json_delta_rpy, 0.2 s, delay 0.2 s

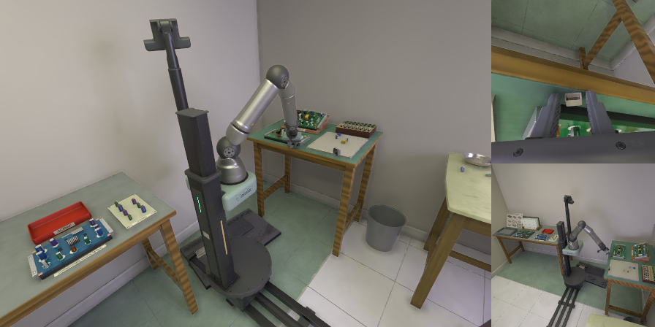R 561 -36 5, 48 26 -84, -47 89 1, 30. Base. Camera -602 -723 607, 63 61 -47, 66 -75 -8

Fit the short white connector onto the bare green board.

{"arm": {"grip": 0.00}}
